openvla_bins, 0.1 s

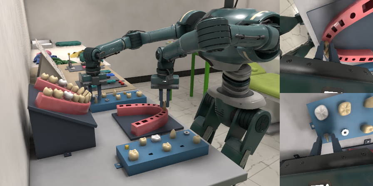R -210 25 1176, 2 94 33, 92 -14 36, 28. L 103 45 1039, 2 94 34, -99 -2 12, 15. Base. Camera 469, -2 -94 -33

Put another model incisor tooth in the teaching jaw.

128 130 129 128 128 128 65 128 130 129 128 128 128 24 128 128 128
